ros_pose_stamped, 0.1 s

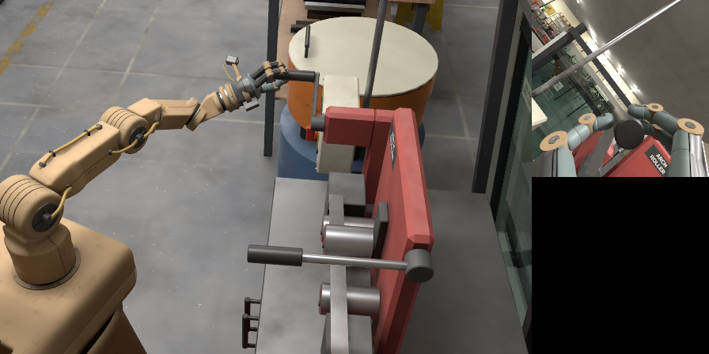R 621 -216 1172, 61 -71 36, -58 -8 81, 16, tips 0 -13 107, 10 14 108, -10 20 109. Camera -421 -660 1891, 67 31 -67, 45 -89 3
pose: {position: {x: 0.6208, y: -0.2157, z: 1.1724}, orientation: {x: 0.561, y: 0.055, z: 0.474, w: 0.676}}
gripper: {position: 0.0156}
thumb: {thumb_x: 0.0000, thumb_y: -0.0134, thumb_z: 0.1070}
index: {index_x: 0.0097, index_y: 0.0137, index_z: 0.1083}
middle: {middle_x: -0.0097, middle_y: 0.0196, middle_z: 0.1090}

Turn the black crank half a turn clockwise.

pose: {position: {x: 0.6342, y: -0.2104, z: 1.1623}, orientation: {x: 0.572, y: 0.122, z: 0.432, w: 0.686}}
gripper: {position: 0.0000}
thumb: {thumb_x: 0.0000, thumb_y: -0.0018, thumb_z: 0.0995}
index: {index_x: 0.0097, index_y: 0.0047, index_z: 0.1033}
middle: {middle_x: -0.0097, middle_y: 0.0060, middle_z: 0.1024}
